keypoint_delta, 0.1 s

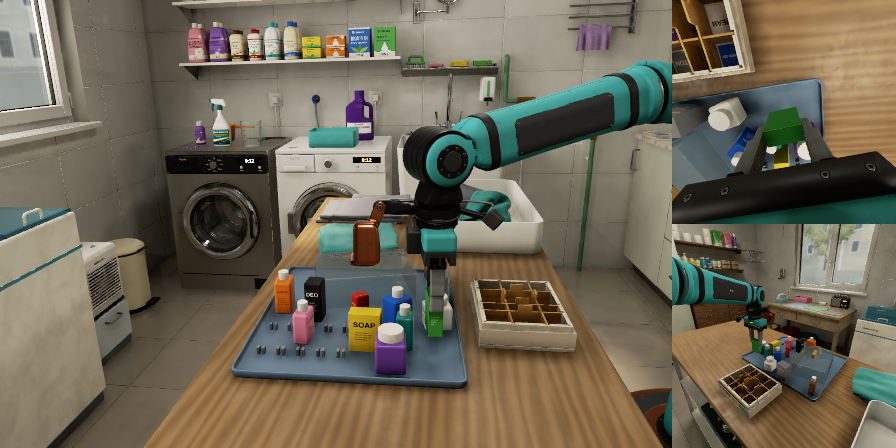R 145 359 771, 0 100 0, -6 0 -100, 46. Base. Camera 1293, -1 29 96, 100 3 0

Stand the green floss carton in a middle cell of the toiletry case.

R530443516488501491512501511 B500500500
